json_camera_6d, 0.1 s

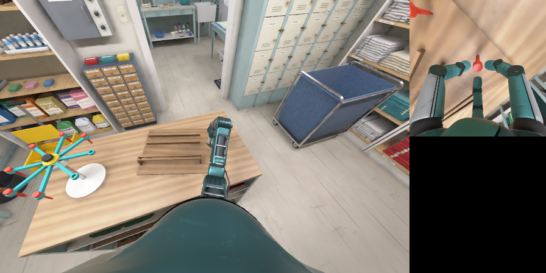R 61 37 826, 0 62 79, 24 76 -60, 33, tips 0 -25 152, 21 12 152, -21 12 153. Base. Head 3 52. Camera 1561, 0 -62 -79
{"arm": {"position": [0.061, 0.037, 0.826], "rotation": [0.972, -0.183, 0.148, 0.235, 0.763, -0.601], "gripper": 0.033, "thumb": [0.000, -0.025, 0.152], "index": [0.021, 0.012, 0.152], "middle": [-0.021, 0.012, 0.153]}, "base": [0.000, 0.000, 0.000], "head": [0.059, 0.905]}

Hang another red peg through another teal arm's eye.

{"arm": {"position": [0.061, 0.045, 0.837], "rotation": [0.972, -0.184, 0.148, 0.236, 0.764, -0.601], "gripper": 0.033, "thumb": [0.000, -0.025, 0.152], "index": [0.021, 0.013, 0.152], "middle": [-0.021, 0.012, 0.153]}, "base": [0.000, 0.000, 0.000], "head": [0.058, 0.905]}
